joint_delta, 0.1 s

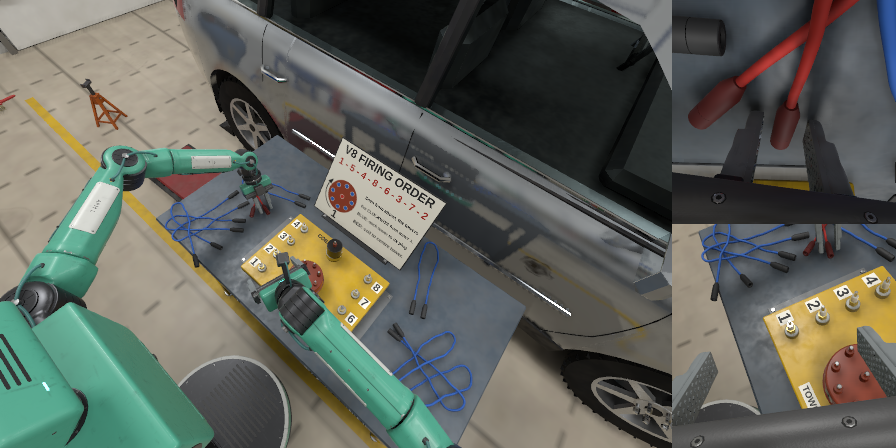R joints 89 44 -80 131 -100 49 19, 458 8 291, 22 74 -64, 96 -28 0, 110. L joints 89 42 -120 61 -44 66 76, 685 338 18, -12 -45 -88, 96 -28 1, 32. Torso joints 700. Base. Camera 305 -279 1023, 43 30 -85, 64 -76 6

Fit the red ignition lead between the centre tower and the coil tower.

R500500500499500500499500 L493496502492501498496500 B500500500
